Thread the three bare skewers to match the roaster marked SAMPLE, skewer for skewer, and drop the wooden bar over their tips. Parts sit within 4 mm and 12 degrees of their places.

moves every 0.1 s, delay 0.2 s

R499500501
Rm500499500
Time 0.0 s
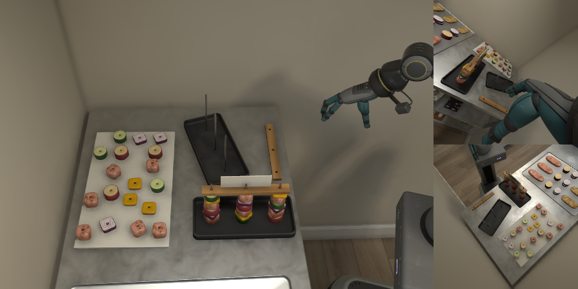C548 R578697451500600500404500527081t513490603i518589604m503590605e674652413

Ri498500500m500484499
Ri496500500m500463488
Ri496500500m501453468
Ri497500500m502465463
hold
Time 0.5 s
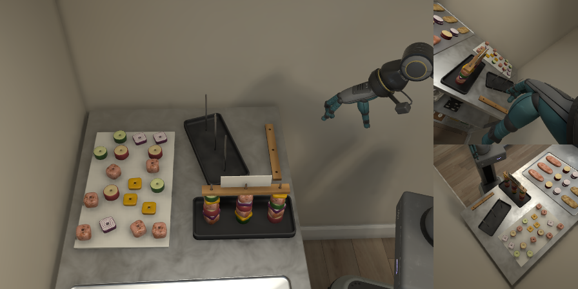C548 R578697452500600500404500527073t513490603i515589604m503562599e674652414

hold
Rm500498494
Rm500500495
Rm500500497 B504497503
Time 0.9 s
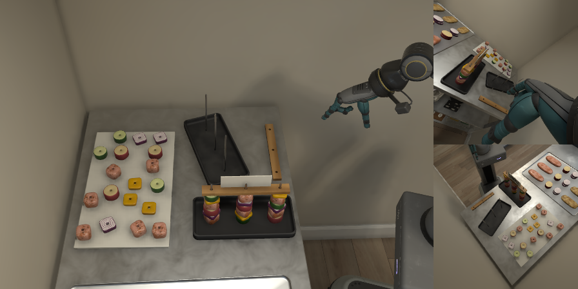C548 R578697452500600500404500527061t513490603i513589604m505537566e674652414

B513490511
B526481521
B537474529
B545469535
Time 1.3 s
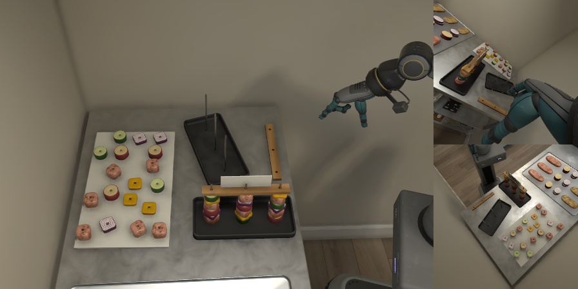C548 R575697452500600500403500525061t513489603i513589604m505536563e672652416

B548467538
B546468537
B539472532
B530479525
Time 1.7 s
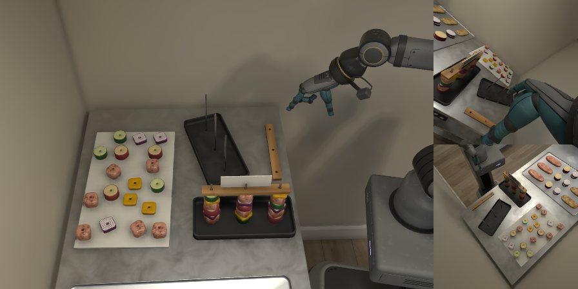C548 R555697461500600500401500515061t513489603i513589604m505536563e658652433

B517488514
R501499498
B501499501
hold
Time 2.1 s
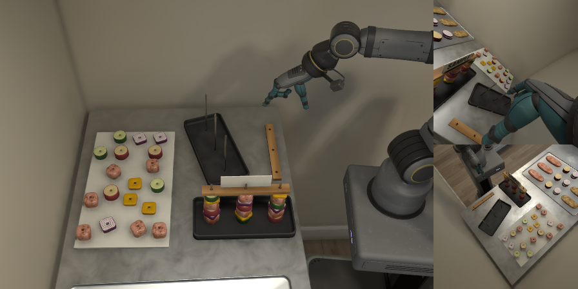C548 R543697465500600500400500509061t513489603i513589604m505536563e646652444

B502498502
B503497502
B504497503
B504497504
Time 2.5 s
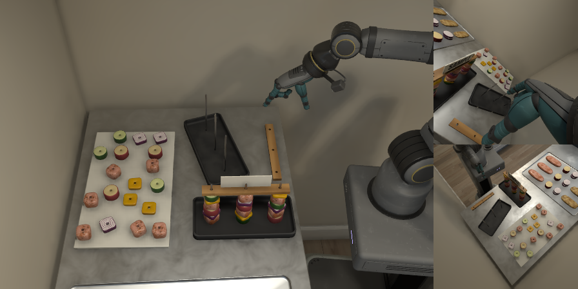C548 R544697465500600500400500509061t513489603i513589604m505536563e646652445

B505496504
B506496505
B507495505
B507495506
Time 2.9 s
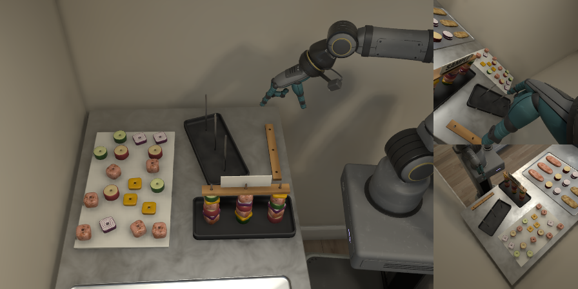C548 R542697465500600500400500508061t513489603i513589604m505536563e644652447

B507495506
B508494506
B508494507
B509494507
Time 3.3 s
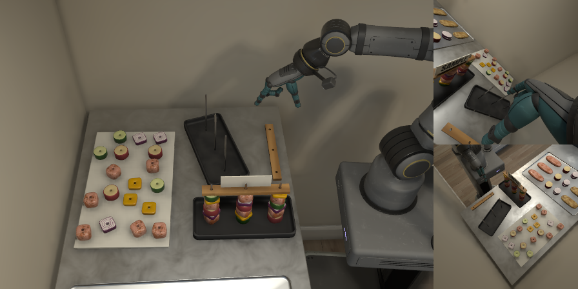C548 R538697466500600500400500506061t513489603i513589604m505536563e641652449

B509494507
B509493507
B509493508
B509493508
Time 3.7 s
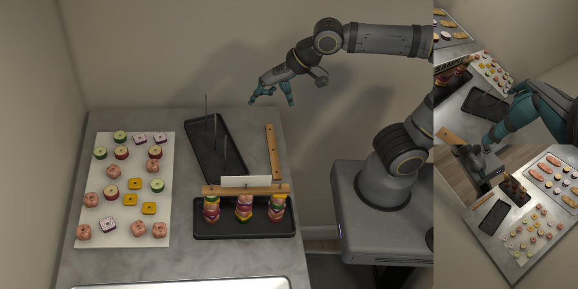C548 R534697467500600500400500504061t513489603i513589604m505536563e637652452

B509493507
B509493507
B509494507
B508494507
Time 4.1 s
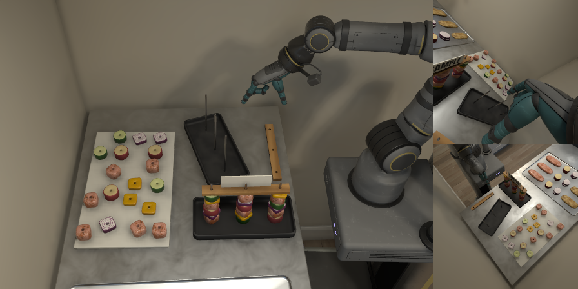C548 R530697468500600500400500502061t513489603i513589604m505536563e633652455

B508494507
B508494507
B508494506
B507495505
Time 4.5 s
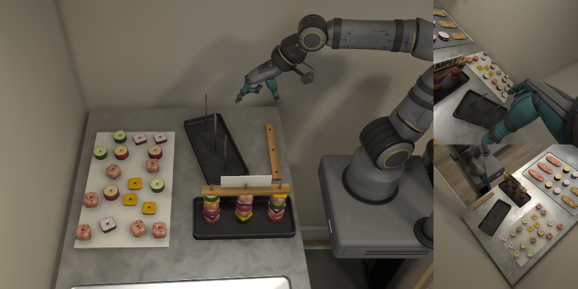C548 R526697469500600500400500500061t513489603i513589604m505536563e630652458

B506495505
B505496505
B505496504
B505497504
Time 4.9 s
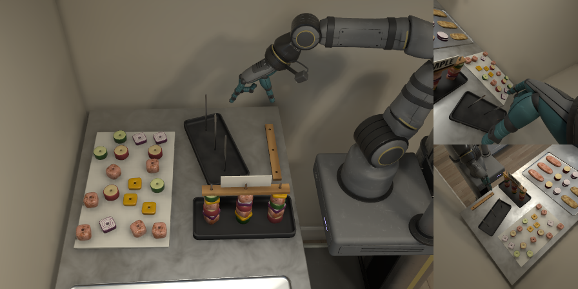C548 R523697469500600500400500498061t513489603i513589604m505536563e627652460

B504497503
B503498502
B502498502
hold
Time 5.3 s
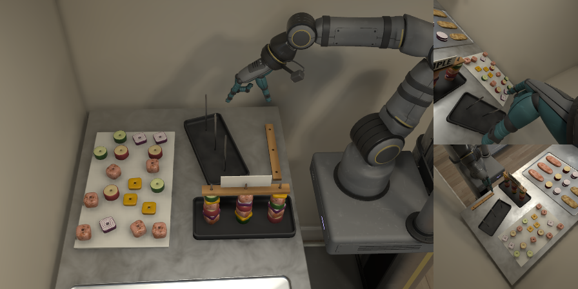C548 R521697470500600500400500497061t513489603i513589604m505536563e625652462

hold
hold
hold
hold
hold
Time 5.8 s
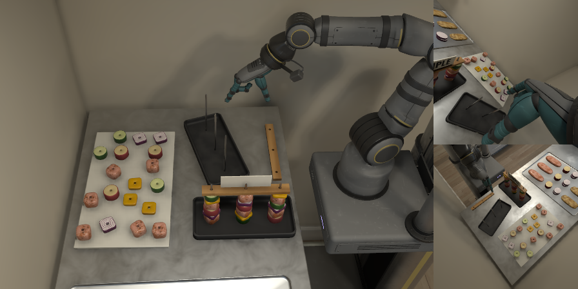C548 R521697470500600500400500497061t513489603i513589604m505536563e624652462

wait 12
R487500502499501500500t500502501i500498501
R473502504497503501500t500507501i500493501
R456511506494506501500t500512501i500489501
R444521508492509502500t500512501i500488501
R437530509490511503500i500492499
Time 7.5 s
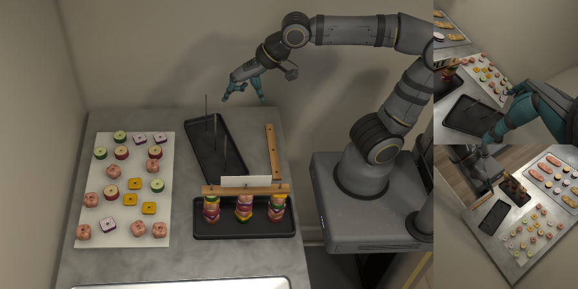C548 R516697470500600498400499498055t513493604i513583606m505536563e621651462

R434536510489513504500t500506499i500499499
R434539511488515504500t500503498i500497499
R434540511487516504500t500499500i500494500m500500499
R435541512487516505500t501513500i501480499m500500498
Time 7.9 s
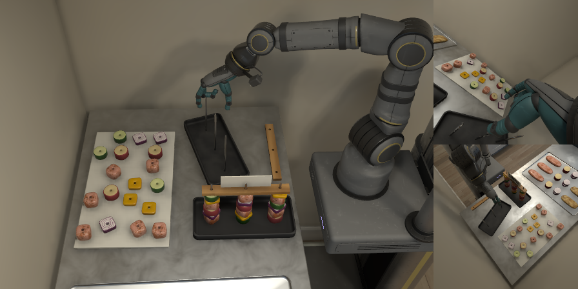C548 R497706472497599487400498510038t513505605i513574605m505536563e602647458

R435542511486516505500t499500500i500498500m500501500
R436544512486516505500t500512499i500492499m500500499
R436545511486516505500t499496499i499510500m500500501
R436546510486516505500
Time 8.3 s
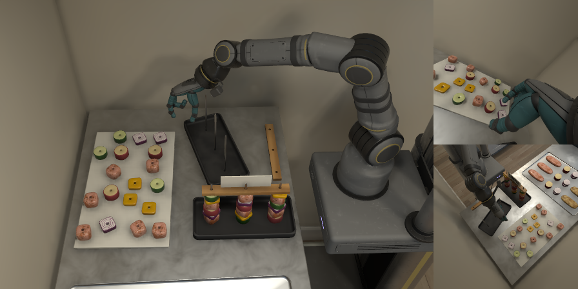C548 R477718475490596474404497527028t513510605i513564605m505537562e577651450

R437546509486515505500t500494500
R438545509487513504500
R442543509489512504500
R450538508492509503500
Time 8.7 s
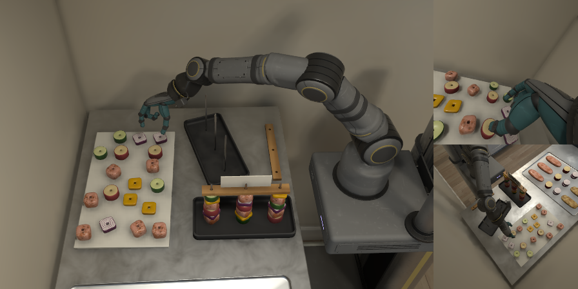C548 R456732477482591463409499542033t512508604i513571605m505537562e556663450

R460531505495506503500
R474520503
hold
hold
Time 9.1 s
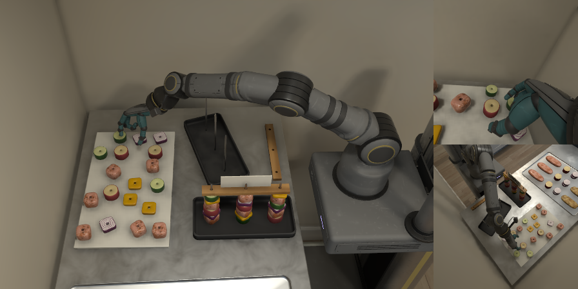C548 R441744480476587458414501550034t513507605i513571605m505537562e543678454

hold
R500500501
hold
hold
hold
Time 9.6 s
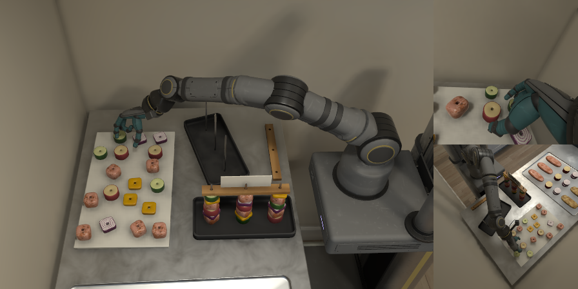C548 R439745480475587457414500551034t513507605i513571605m505537562e541682455

R493508495t500501500i500499500
R487517490
R486526489
R490526492
R495519497
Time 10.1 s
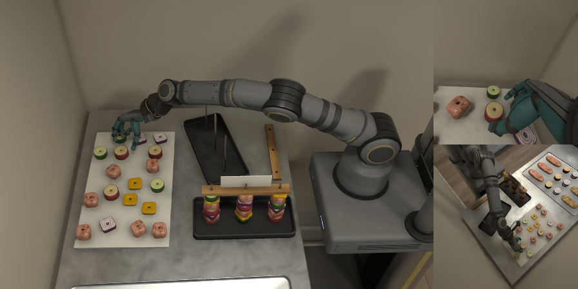C548 R436748478475587457414500551033t513508605i513571605m505537562e540684455

R498510499
hold
R500501500
hold
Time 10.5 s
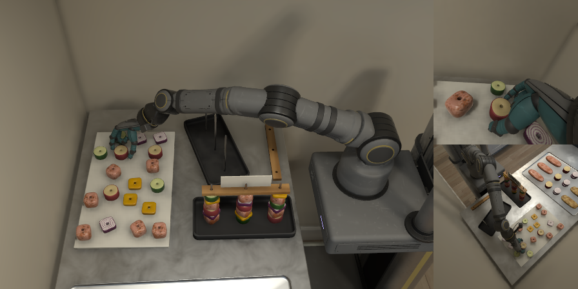C548 R434754477475587457414500551033t513508605i513571605m505537562e538689456

hold
R500500500t500504500i500494500
R500501500
Rt500504500i500495500
Rt500504500i500495500
Rt500504500i500495500
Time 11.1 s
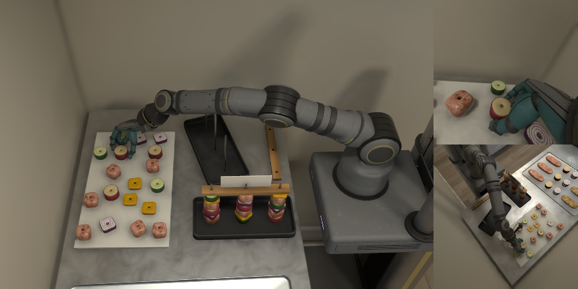C548 R434755477474587457414500551029t513510605i513566605m505537562e538690456

Rt500504500i500495500
Rt500502500i500498500
R500497500t500507499i501493499m500500498
R501487500t501513498i502488498m500500497
R504475500t501514497i502487497
R516464498500497500500t501515497i501485497m500500497e513471492
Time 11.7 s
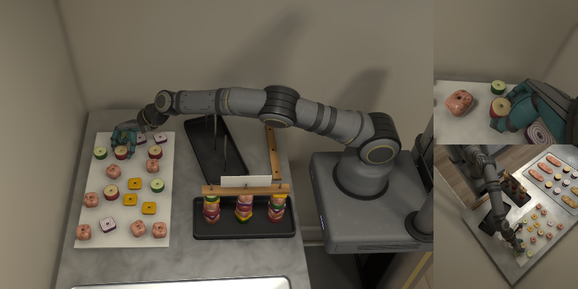C548 R434755477474587457414500551024t513513605i513563605m505537562e538690456

R531459495500493500500e522457491
R545458492500489500500m500500497
R554459491500486500500
R560462489499484499500
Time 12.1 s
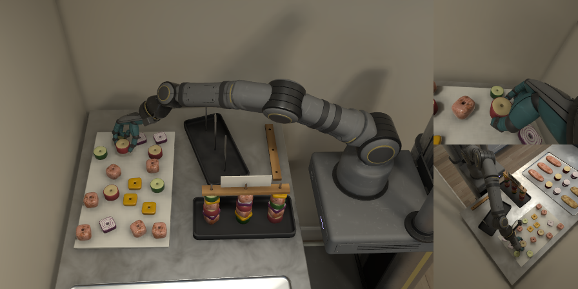C548 R438746476475587457413500549022t513515604i512562605m505537558e541682454

R562465489499483499500m500500498
R563468488499482499500
R564469488500481499500
R565470488500481499500m500501498
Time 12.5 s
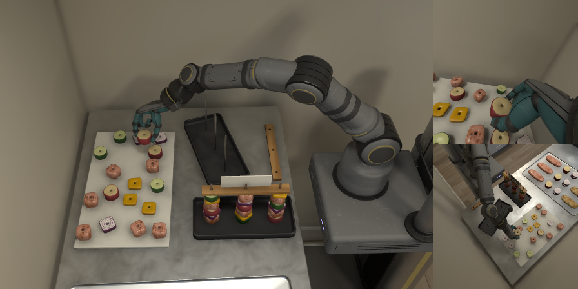C548 R456734473482587453406499535022t513515604i512562605m505537556e554666453

R565471488500481499500
R565473488500481499500
R565475488500482499500
R565478488500484499500
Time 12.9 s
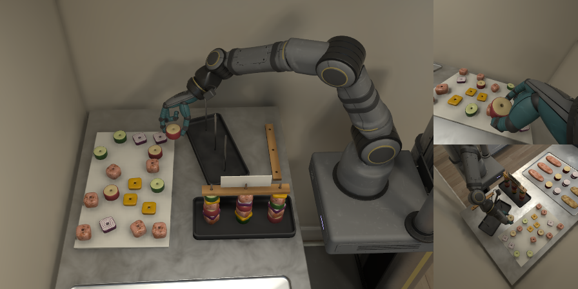C548 R476724469491587451401499517022t513515604i512562605m505538554e569655454

R562481489499486499500
R553489491499490499500
R542496493499493499500
R527501495
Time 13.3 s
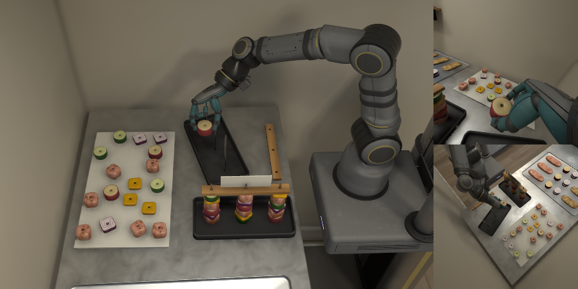C548 R497717465500587450400499499022t513515604i512562605m505538553e586648455

hold
hold
hold
hold
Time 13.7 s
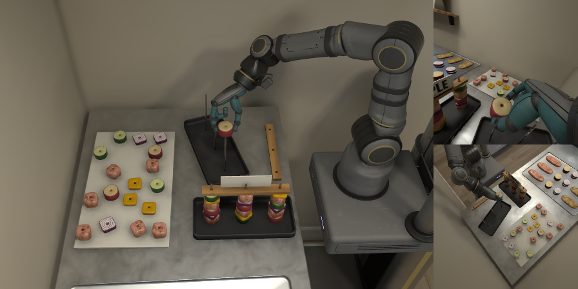C548 R508716463503586450400500494022t513515604i512562605m505538553e595647456

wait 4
R499499501
hold
hold
R499500501
hold
hold
hold
R499502500
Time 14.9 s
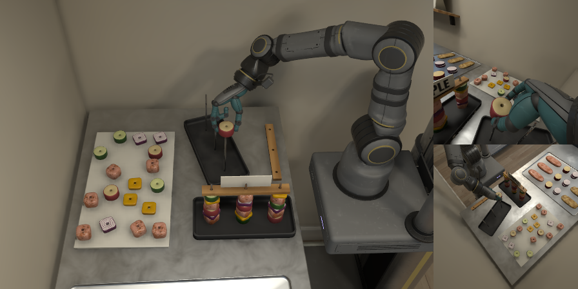C548 R508716463504586450400500493022t513515604i512562605m505538553e595647456

R499504500
R499506500
R499506500
R499506500t500514498m500500499
R499506500
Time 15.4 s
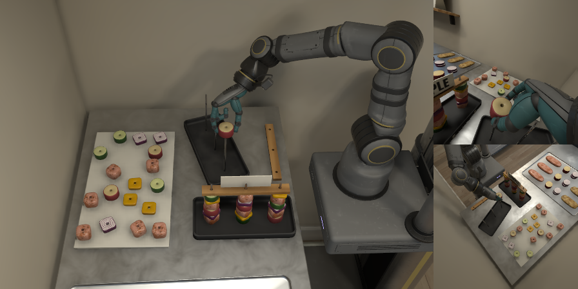C548 R508717463504586450400500493022t513515604i512562605m505538553e594647456

R500506500
R500506500
hold
hold
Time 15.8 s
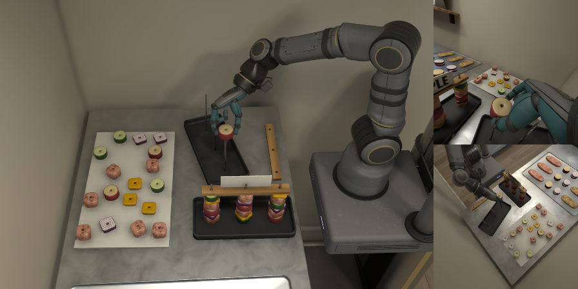C548 R507719463503586450400500493023t512515605i512562605m505538552e593647456

hold
hold
R499510501
R499521501
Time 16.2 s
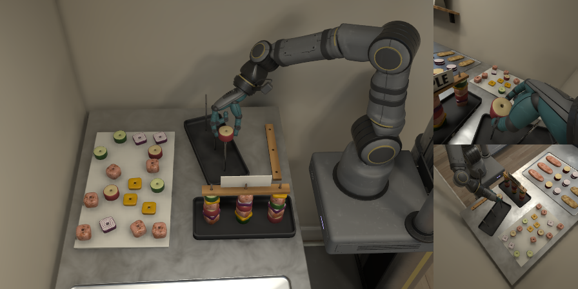C548 R508720463503586450400500493023t512515605i512562605m505538552e593647456

R499535501
R499546501
R500554501
R500558500
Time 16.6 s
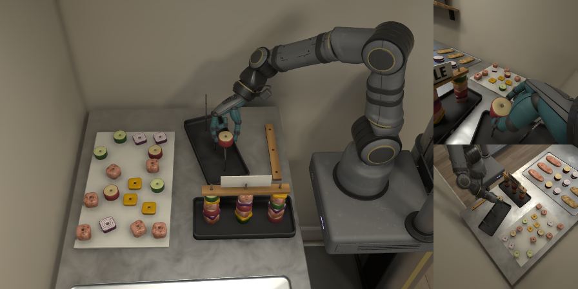C548 R507727463504586450400500493023t512514605i512562605m505538552e590648456

R500557501e456514499
R500553501
R500543501
R500532501
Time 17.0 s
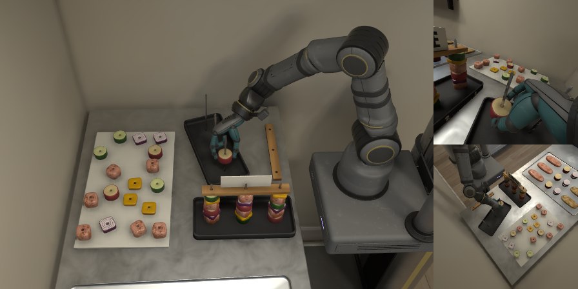C548 R507744463504586449400500493023t512514605i512561605m505538552e577651456

R500519500
R500509500501500500500
hold
R500501501
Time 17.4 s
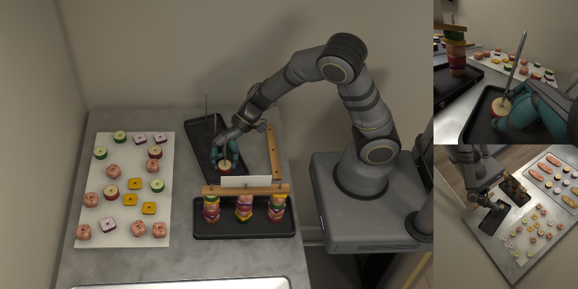C548 R507755463504586449400500493023t512514605i512561605m505538552e568655456

hold
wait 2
Rt501511498i501489498
R500501501t500504500i500496500
Rt500499500i500501500
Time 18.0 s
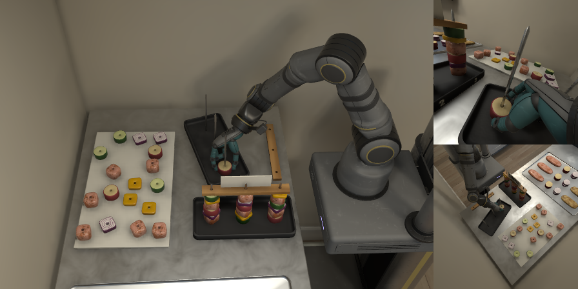C548 R507755463504587450400500493023t512514605i512561605m505538552e567656456

Ri500501500
Rt500498500i501501500
R500498500t500498500i500502500
R500488500t500494500i500506500m500500502
R500474500i500508500m500499505
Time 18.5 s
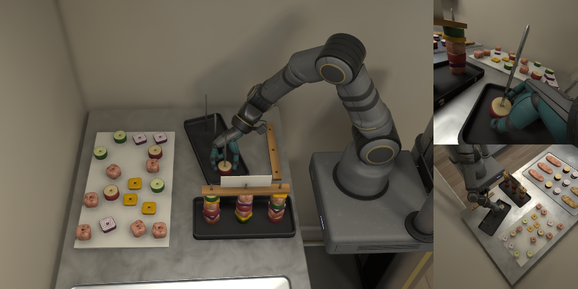C548 R508755463504587450400500493026t512513605i512564606m505538552e567656456

R499458501i500506500m500498506
R498446503500499500500m500499506
R493440509500498500500m500500505
R484443514500497500500
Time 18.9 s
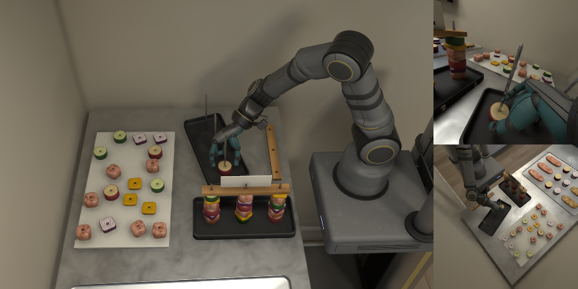C548 R508749463504587450400500493034t512507605i512571606m505536557e572653456

R467460515500497500500
R450481513500497500500t500501500m500500501
R438499506500497500500
R432510500499497500500
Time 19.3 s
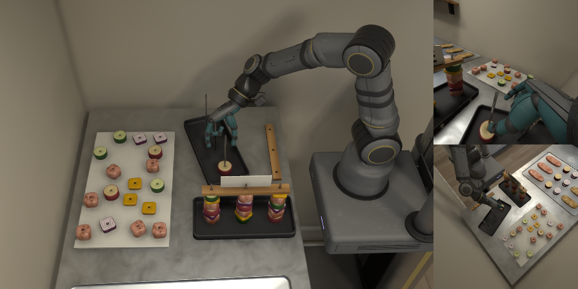C548 R503732466504587451400500491035t512507605i512572606m505536561e580650456

R432517497
R433522497
R436526499500499501500e450544505
R441528502
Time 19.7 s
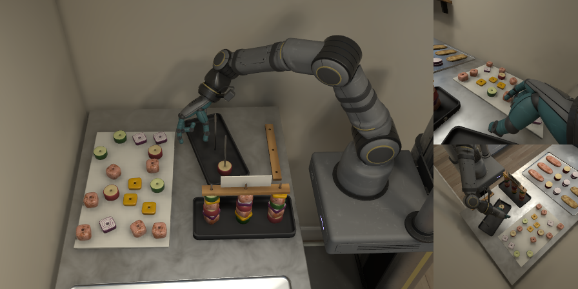C548 R484732468507587451401501487034t512507605i512572606m505536562e563658456

R451528504
R463525505
R478518504
R489510502
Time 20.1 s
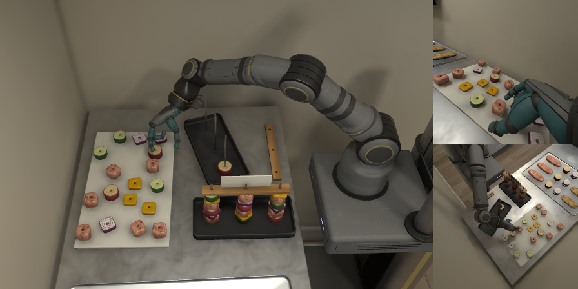C548 R465740468508587451401501486034t512507605i512572606m505536562e548672459

hold
hold
hold
hold
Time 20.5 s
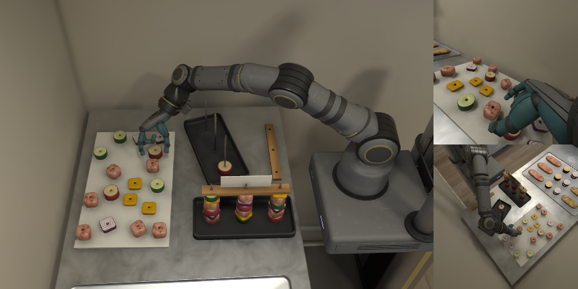C548 R459745469507587451401500486034t512507605i512572606m505536562e544678460

hold
R497507492t500503500i500497500
R495516485
R495523483t500499500i500501500
R496525488t501504500i501496500
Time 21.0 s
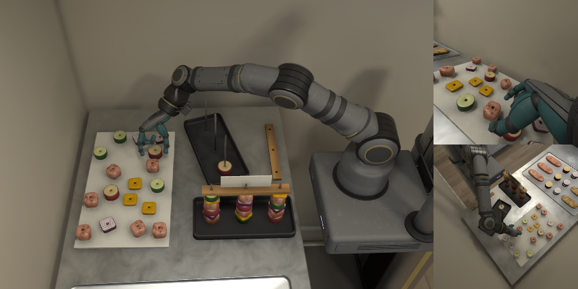C548 R459746468507587451401500486032t512509605i512570606m505536562e544678460

R498518494t500501500i500499500
R499510498t500503500i500497500
Rt500500499i500500499
hold
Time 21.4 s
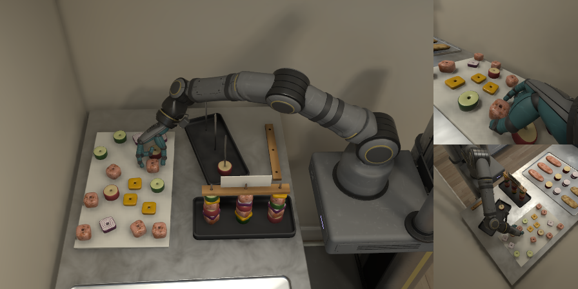C548 R457753464507587451401500486029t513511605i513568606m505536562e542681459

Rt500499500i500501500
R500500500
hold
Rt500503500i500497500
R500500500t500505500i500495500
R500501500t500505500i500495500
Rt500505500i500495500
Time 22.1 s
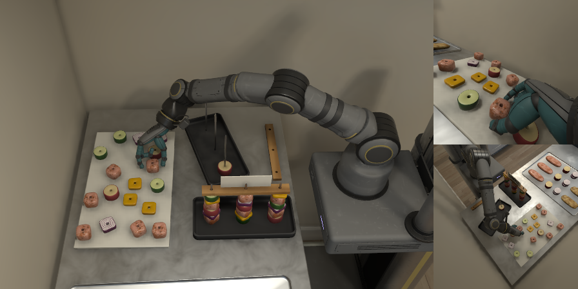C548 R457753464507587451401500486029t513511605i512568605m505536562e542681459

Rt500504500i500495500
Rt500504500i500494500
Rt500500499i500498500
Rt500505499i501494499
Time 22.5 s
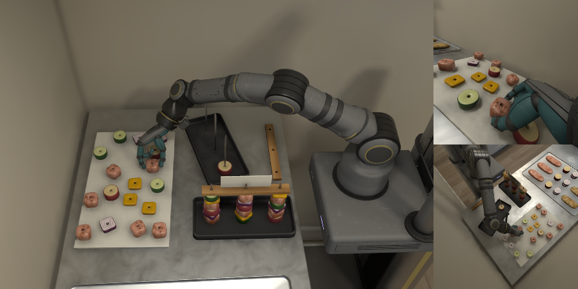C548 R457754464507587451401500486020t513516605i512562606m505536562e542682459

R501498500t501511498i502489497m500500498
R502487500t501514497i502487496m500500497
R505474500i501488497
R518462500500498500500t501514497i501488497m500500497
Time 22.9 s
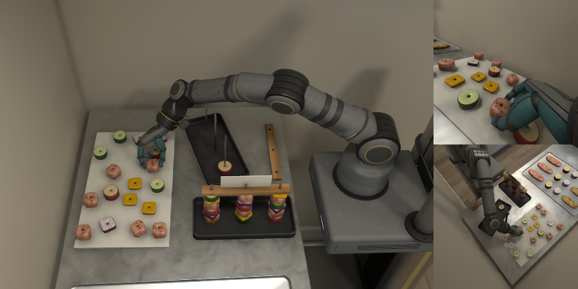C548 R457754464507587451401500486018t513517604i513559605m505536561e542681459

R532454500500495500500
R545451500500492500500m500500497e531458491
R551450499500490500500
R555452499500490500500
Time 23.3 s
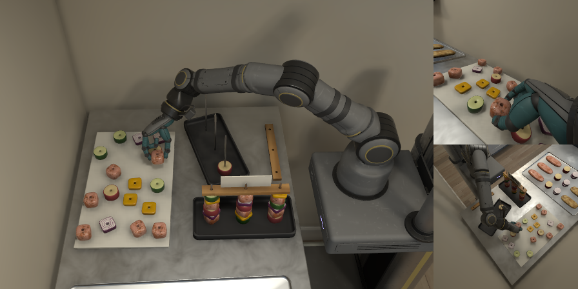C548 R463742464508587451401500484017t513518604i513559605m505536558e546674458

R557453498499489499500m500500498
R559454499499490499500
R560456499499492499500
R561460499m500501498
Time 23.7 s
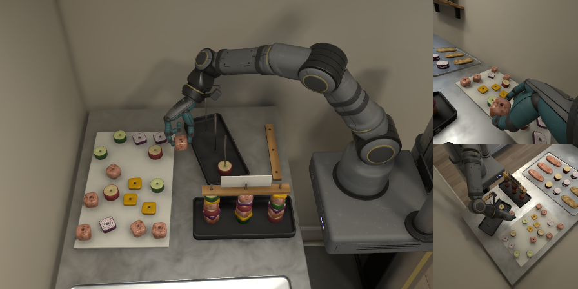C548 R481727463512587452403499474017t513518604i513559605m505536555e558661456

R560466499500497499500
R551480499
R540494499
R524502500
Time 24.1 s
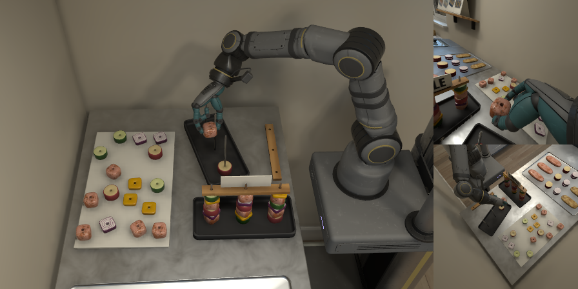C548 R499715463515587453405499469018t513518604i513559605m505537553e576651455

hold
hold
hold
hold
